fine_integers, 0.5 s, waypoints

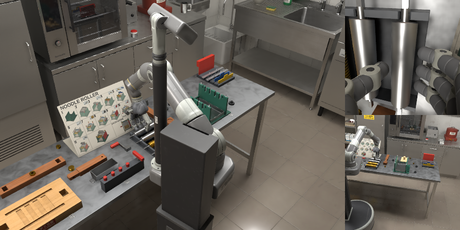R 280 550 898, -5 -24 -97, 18 95 -25, 42, tips 0 -34 176, 30 31 178, 0 32 178, -30 31 178. Base. Camera -876 -477 2115, 66 47 -59, 58 -81 1
28035,54982,89761,-2893,-30727,3869,4197,0,-3359,17578,3034,3115,17757,0,3168,17789,-3034,3148,17791,0,0,0

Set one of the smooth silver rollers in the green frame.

28003,54898,89158,-2882,-30738,3821,3947,0,-2976,17581,3034,2769,17754,0,2772,17786,-3034,2751,17788,-2,0,7
